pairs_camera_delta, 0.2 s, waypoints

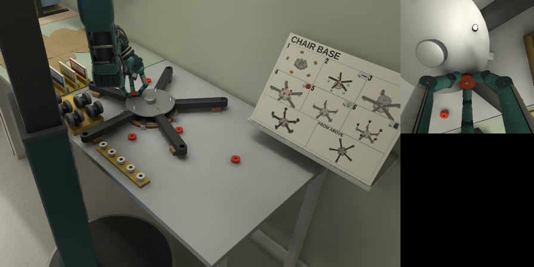R -262 -161 1477, -3 79 61, -97 -17 17, 25, tips 0 -21 152, 17 10 152, -19 11 153. Base. Camera 1640, 4 -79 -61

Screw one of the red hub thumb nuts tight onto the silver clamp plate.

position x=+1 y=-1 z=+0 rotation rx=+0.0 ry=-0.3 rz=+0.0 grip=+1 thumb thumb_x=+0 thumb_y=+0 thumb_z=+0 index index_x=+1 index_y=+0 index_z=+0 middle middle_x=-1 middle_y=+1 middle_z=+0 | base forward=+0 left=+0 turn_left=+0.0
